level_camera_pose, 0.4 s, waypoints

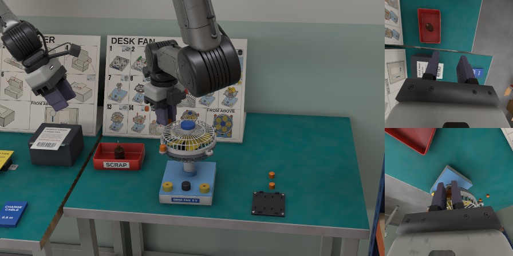R -86 715 1316, 0 100 0, 77 0 64, 14. L -337 641 1288, 47 88 -6, -20 4 -98, 40. Base. Camera 873, -1 49 87, 100 3 0
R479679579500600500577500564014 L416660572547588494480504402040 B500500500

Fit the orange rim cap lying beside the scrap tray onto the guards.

R478681579500600500577500564000
